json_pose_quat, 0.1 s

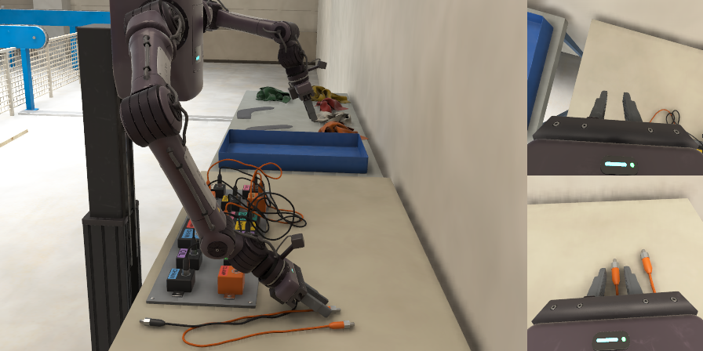R 458 -382 10, 78 10 -61, 13 -99 0, 32. L 440 423 252, 37 6 -93, 17 -98 0, 28. Base. Camera 385 -1541 670, -5 95 -31, 100 6 2
{"right": {"position": [0.458, -0.382, 0.010], "rotation": [0.029, -0.896, -0.059, -0.439], "gripper": 0.032}, "left": {"position": [0.440, 0.423, 0.252], "rotation": [0.016, -0.978, -0.085, -0.190], "gripper": 0.028}, "base": [0.000, 0.000, 0.000]}

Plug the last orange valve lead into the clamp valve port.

{"right": {"position": [0.458, -0.382, 0.009], "gripper": 0.000}, "left": {"position": [0.440, 0.423, 0.251]}}
